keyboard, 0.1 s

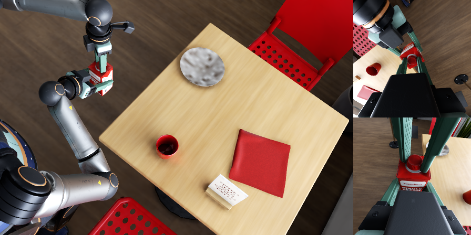R -78 995 601, 50 59 64, 79 0 -61, 56. L -79 919 599, -1 100 0, -42 0 91, 26. Camera 1145, 15 89 43, 99 -17 0

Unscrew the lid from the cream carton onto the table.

R> x6 L> q1 x26
